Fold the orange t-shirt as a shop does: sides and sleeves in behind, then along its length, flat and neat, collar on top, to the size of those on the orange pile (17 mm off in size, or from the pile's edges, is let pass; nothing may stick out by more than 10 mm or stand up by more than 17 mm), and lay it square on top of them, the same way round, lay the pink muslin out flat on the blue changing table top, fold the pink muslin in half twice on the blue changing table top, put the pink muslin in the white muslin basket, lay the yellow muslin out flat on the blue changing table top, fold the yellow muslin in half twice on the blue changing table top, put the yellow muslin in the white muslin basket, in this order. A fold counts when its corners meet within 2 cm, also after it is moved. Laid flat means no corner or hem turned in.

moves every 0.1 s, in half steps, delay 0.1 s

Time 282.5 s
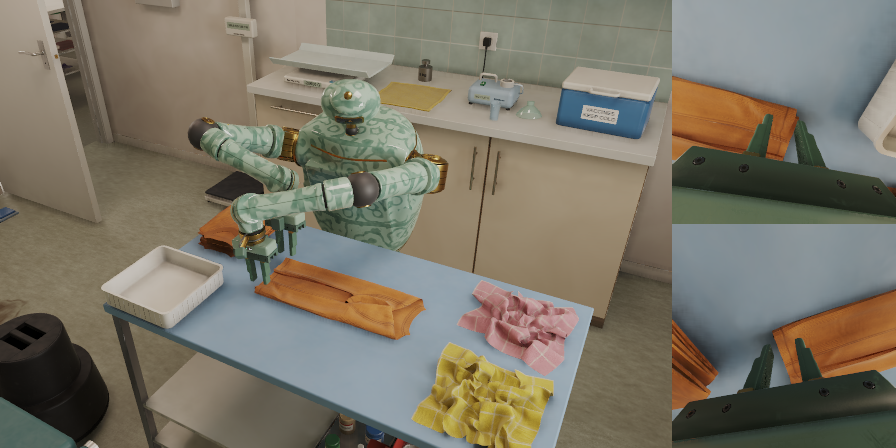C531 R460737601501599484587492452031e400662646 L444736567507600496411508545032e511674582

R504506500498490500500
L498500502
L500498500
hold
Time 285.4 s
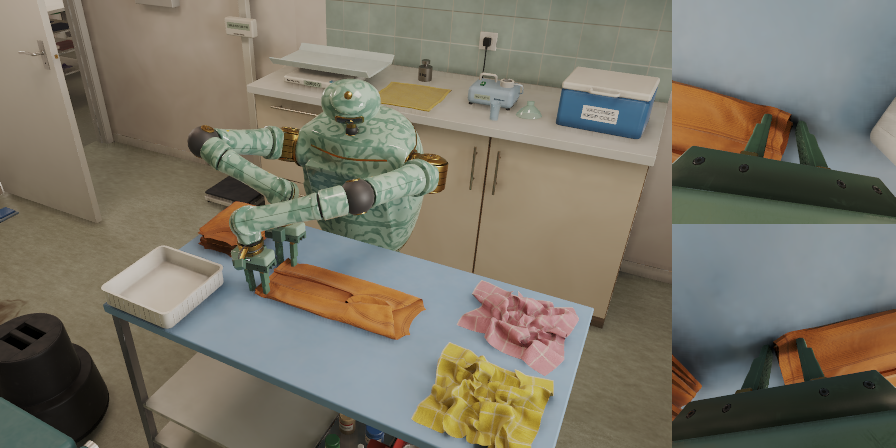C531 R459746600502599483590491457034e399667644 L443746569508600496410509543035e509679582

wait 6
R502504500500500500496 L502506500500502500496
L504504498
R504504498500498500495 L506504498500502500495
R506504498500498498500 L504504498500500498500
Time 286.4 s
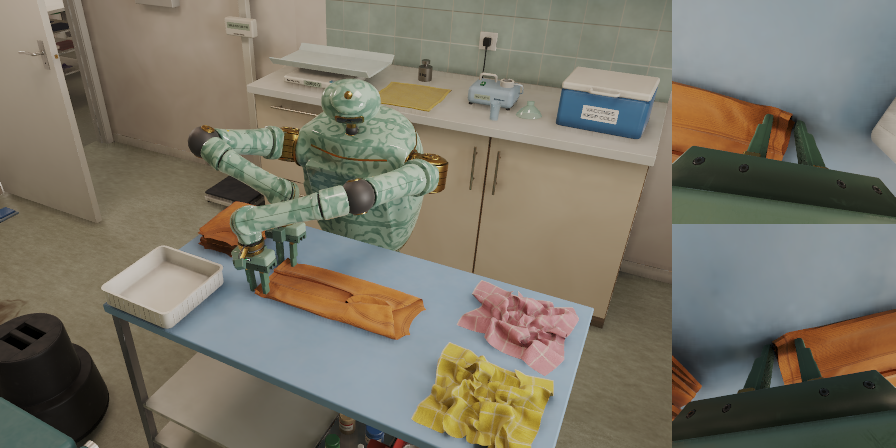C531 R459746600501599484590492457031e400667644 L444746569508600496411509544031e510679581

R506504498498500498495 L504504498498500498494
R506504498498500498500 L506504498
R506504498500500498496 L506504498500500500496
R506504496 L506504498500500498500
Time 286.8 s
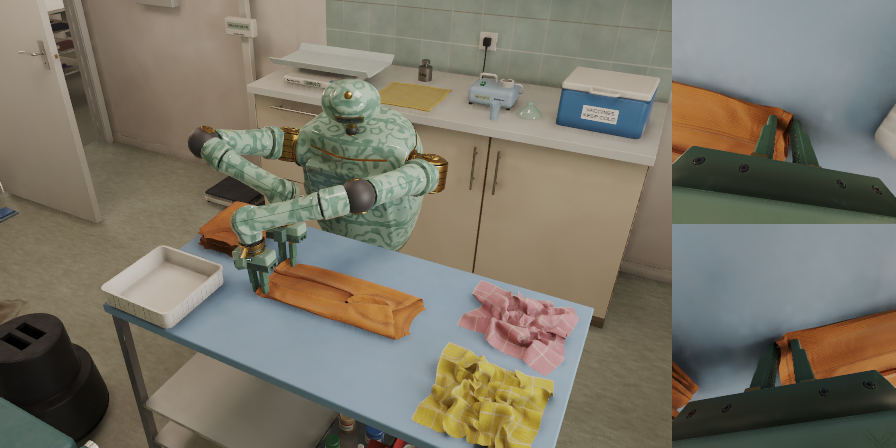C531 R460746600503598483590490457021e399667644 L444746568509599495411510544020e510679581

R506504498500498500495 L504506498500500498496
R506504498498498498500 L506504496
R506504498500500498497 L506504496500500498496
R506504498500500498500
